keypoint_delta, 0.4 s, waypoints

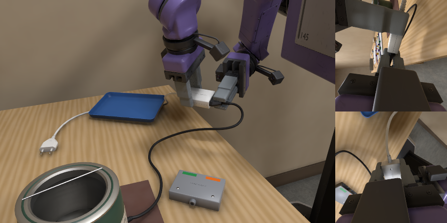R 47 244 575, 17 95 26, 48 -31 82, 39. L 110 247 544, -49 31 -81, 15 95 27, 13. Camera 344, -1 45 90, 100 3 0

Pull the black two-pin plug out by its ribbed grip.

R498500502499497509490504493 L536502479501487495505511502
